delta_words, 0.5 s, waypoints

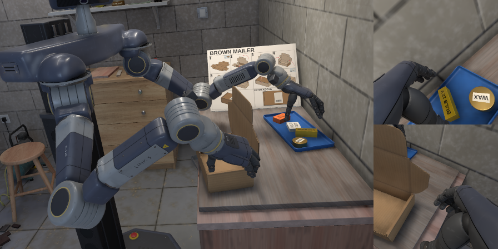R 69 409 642, -8 90 43, 99 2 14, 72, tips 15 4 124, 21 91 125, 4 90 125, -12 91 122, -27 92 108. L 386 466 1025, 11 99 -10, -96 13 25, 96, tips 15 12 123, 21 -103 125, 4 -106 125, -13 -107 122, -28 -104 102. Base. Camera 1390, -4 41 91, 100 9 0

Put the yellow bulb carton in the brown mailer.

R right 0 open 1t500500500i500500500m500500500r500500500l500500500 L right 16 down 15 near 3 tipaway 4 cw 1 tipright 2t500500500i500497499m500500500r500500500l500500500 B500500500
